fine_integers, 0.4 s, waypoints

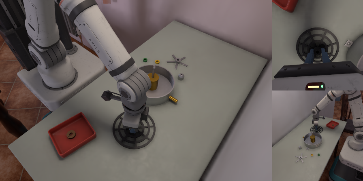R 520 19 20, 1 0 -100, -49 87 -1, 26. Camera 719 -205 604, -40 47 -79, 75 66 1
51962,1868,1979,-7954,30336,-71,2568

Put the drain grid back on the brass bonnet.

51898,1916,3531,-7966,30355,-78,1585
